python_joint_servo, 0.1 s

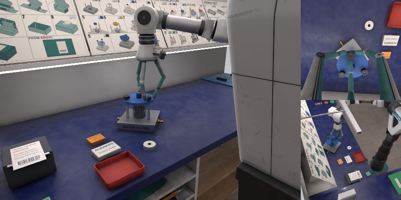R joints 72 41 -66 87 -105 100 157, 565 -180 142, 0 0 -100, 43 90 0, 34, tips 0 -24 200, 20 12 199, -20 11 200. Torso joints 452. Base. Camera -56 272 408, 75 -56 -35, -60 -80 -2
arm.servo_j([1.264, 0.721, -1.158, 1.513, -1.827, 1.751, 2.736])
arm.gripper.move(0.034)
arm.move_thumb(0.000, -0.024, 0.200)
arm.move_index(0.020, 0.012, 0.199)
arm.move_middle(-0.020, 0.011, 0.200)
torso.move(0.452)
base.move(0.000, 0.000, 0.000)

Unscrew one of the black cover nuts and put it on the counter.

arm.servo_j([1.264, 0.721, -1.160, 1.510, -1.825, 1.749, 2.712])
arm.gripper.move(0.025)
arm.move_thumb(0.000, -0.018, 0.200)
arm.move_index(0.016, 0.010, 0.199)
arm.move_middle(-0.016, 0.009, 0.200)
